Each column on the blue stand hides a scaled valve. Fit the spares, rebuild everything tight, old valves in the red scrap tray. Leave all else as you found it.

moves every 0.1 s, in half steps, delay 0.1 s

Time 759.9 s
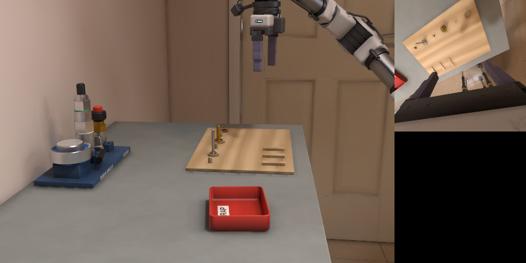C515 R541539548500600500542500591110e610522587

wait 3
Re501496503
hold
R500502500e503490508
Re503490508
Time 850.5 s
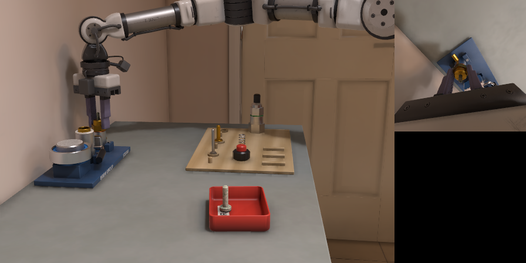C515 R438572531500600500586500448031e526500548

R499500502502402501500
R500500500502388501500
R500500500502386501500
R500500500501388503500
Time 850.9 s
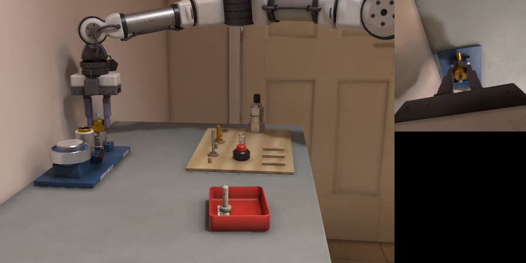C515 R438572531501600500600499492031e525501548

R500500500501388503500
R502500501501386503500
R502500501501386503500
R502500501501386503500
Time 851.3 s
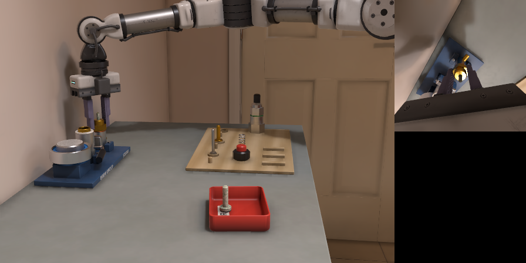C515 R437572531501600500570499571031e525502548

R504500502501400503500
R504500502500426500500
R504500502500456500513
R503500504500480500500
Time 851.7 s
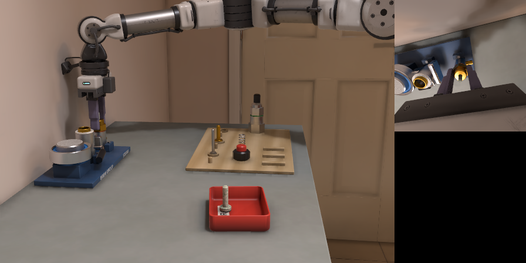C515 R437572530500600500511500599031e526502548

hold
hold
R501500498500500500500
R501500498
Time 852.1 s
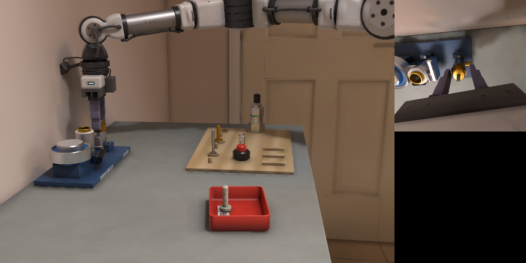C515 R438572531500600500502500600044e526502549

hold
hold
hold
R500500500500546500500
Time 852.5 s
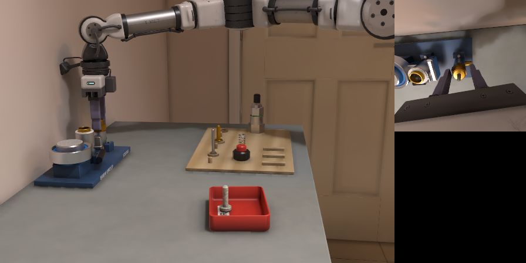C515 R438572531500600500502500600044e526502549

R500500500500594500500
R500500500498620499500
R500500500498622499500
R498500499498622499500e495490496
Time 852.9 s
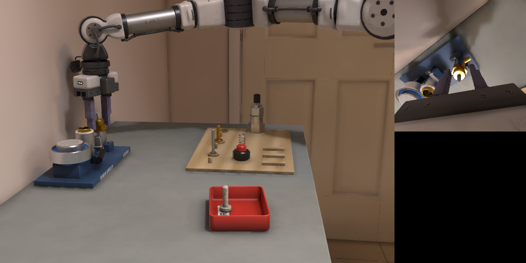C515 R438572531500600500550500587044e526502549

R498500499500622500500
R500498500500622500500
R502500501498622499500
R500500500498622499500
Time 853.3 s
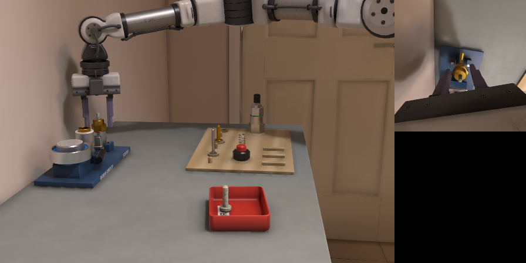C515 R438572531500600500599500511044e526500548

R500502500498614499500
R500500500500576500500
hold
R500500500500506500500
